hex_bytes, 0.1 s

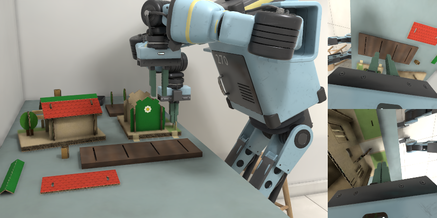R 39 328 1168, 0 100 0, 96 0 27, 1. L -12 175 903, 1 100 0, -96 1 -28, 20. Base. Camera 361, 0 24 97, 100 -1 0

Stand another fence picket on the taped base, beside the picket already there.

800800800800800800DFF800800800800800800D20800800800
